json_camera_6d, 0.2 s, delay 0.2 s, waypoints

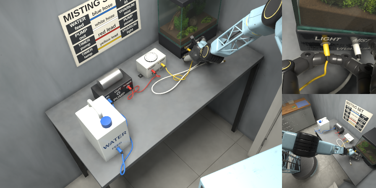R 284 -236 1540, -18 -18 97, 82 -57 5, 2, tips 0 -17 157, 30 94 176, 0 8 158, -30 103 174. Camera 1106, -8 -63 -78
{"arm": {"position": [0.284, -0.236, 1.540], "rotation": [-0.540, -0.803, -0.251, 0.821, -0.568, 0.051], "gripper": 0.002, "thumb": [0.000, -0.017, 0.157], "index": [0.030, 0.094, 0.176], "middle": [0.000, 0.008, 0.158], "ring": [-0.030, 0.103, 0.174]}}

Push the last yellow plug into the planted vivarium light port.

{"arm": {"position": [0.274, -0.247, 1.549], "rotation": [-0.537, -0.806, -0.250, 0.823, -0.565, 0.053], "gripper": 0.000, "thumb": [0.000, -0.002, 0.149], "index": [0.030, 0.095, 0.176], "middle": [0.000, -0.014, 0.144], "ring": [-0.030, 0.107, 0.171]}}
